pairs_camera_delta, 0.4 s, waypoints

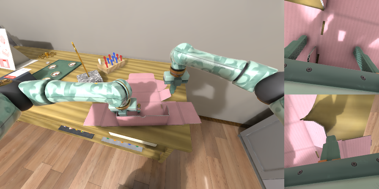R 169 -19 536, 5 69 72, 100 -5 -2, 0. L -79 86 490, 0 44 90, 100 -1 1, 110. Base. Head 0 46. Camera 428, 0 -70 -72

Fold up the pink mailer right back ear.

R: position x=-66 y=-5 z=-7 rotation rx=-0.3 ry=-0.7 rz=+0.3 | L: position x=+0 y=+11 z=+11 rotation rx=-0.1 ry=+0.8 rz=+0.1 grip=+1 | base forward=+0 left=+0 turn_left=+0.1 | head pan=-0.1 tilt=+0.0
